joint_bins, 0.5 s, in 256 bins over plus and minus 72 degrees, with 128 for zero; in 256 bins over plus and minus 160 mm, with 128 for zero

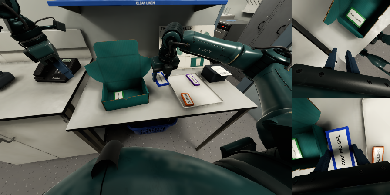R joints 90 50 -79 109 -100 93 59, 489 -214 123, 27 -1 -96, -4 -100 0, 58. L joints 92 38 -67 85 -86 104 -19, 520 177 202, 8 -19 -98, -93 -37 0, 25. Torso joints 306. Base. Head -17 46. Camera 107 -23 414, 66 -20 -72, -29 -96 0

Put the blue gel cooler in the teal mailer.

128 94 125 110 122 130 143 128 128 128 128 128 128 128 128 58 128 128 128 128 128 128
